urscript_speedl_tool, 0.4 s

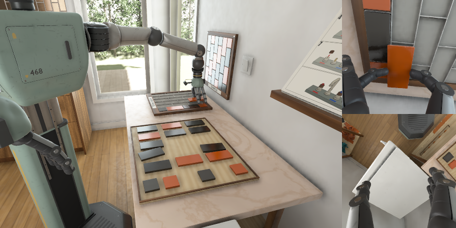R -238 230 213, 0 100 0, 50 0 87, 126, tips 0 -75 145, 23 74 147, 0 74 147, -23 74 147. L 170 474 1208, 1 100 -3, -25 4 97, 42, tips 0 31 130, 23 -101 131, 0 -29 131, -23 -102 130. Base. Camera 520, 0 44 90, 100 0 0

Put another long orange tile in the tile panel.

speedl(in_tool([0.000, 0.000, 0.000, 0.00, 0.00, 0.00]), a=5) # right
rq_move(0) # right
set_thumb([0.000, 0.000, 0.000]) # right
set_index([0.000, 0.000, 0.000]) # right
set_middle([0.000, 0.000, 0.000]) # right
set_ring([0.000, 0.000, 0.000]) # right
speedl(in_tool([0.002, 0.003, 0.044, 0.00, 0.03, 0.02]), a=5) # left
rq_move(200) # left
set_thumb([0.000, 0.000, 0.000]) # left
set_index([0.000, 0.000, 0.000]) # left
set_middle([0.000, 0.000, 0.000]) # left
set_ring([0.000, 0.000, 0.000]) # left
set_base([0.000, 0.000, 0.000])
